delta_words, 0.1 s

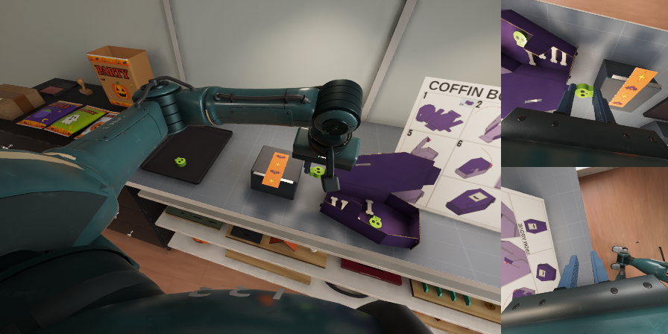R 527 291 157, 15 98 -13, -31 -7 -95, 24. L 152 352 346, 14 93 33, -93 1 36, 32. Base. Head 31 45. Camera 1305, 0 70 71, 100 0 0

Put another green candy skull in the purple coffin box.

R right 0 L right 62 down 15 near 5 tipright 1 close 6 B500500500
